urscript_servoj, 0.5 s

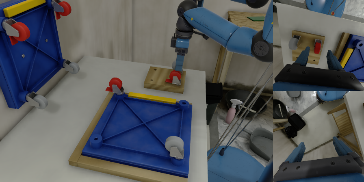R joints 16 20 92 0 -112 -16, 530 -341 226, 0 0 -100, 0 100 0, 94. L joints -20 -2 102 0 -100 41, 407 100 130, 0 1 -100, -37 93 1, 58. Torso joints 832. Base. Camera 86 912 580, 45 -68 -57, -83 -56 2
servoj([0.2712, 0.3469, 1.6002, -0.0007, -1.9472, -0.2714]) # right
rq_move(0) # right
servoj([-0.3433, -0.0271, 1.7816, -0.0087, -1.7537, 0.7169]) # left
rq_move(96) # left
set_torso([0.832])
set_base([0.000, 0.000, 0.0000])

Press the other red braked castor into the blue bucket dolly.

servoj([0.2719, 0.3472, 1.5992, 0.0001, -1.9468, -0.2718]) # right
servoj([-0.3522, -0.0253, 1.7341, -0.0037, -1.7042, 0.7271]) # left
set_base([0.000, 0.000, -0.0001])
